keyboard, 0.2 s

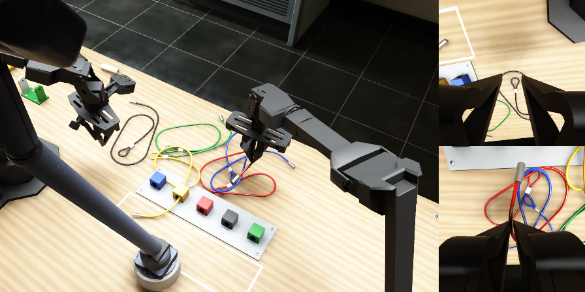R 111 794 656, 0 100 0, -87 0 50, 4. L -262 776 689, 1 100 1, -71 0 70, 27. Camera 893, 3 75 66, 100 -3 0

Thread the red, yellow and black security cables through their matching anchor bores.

R> a28 f8 w3 x4
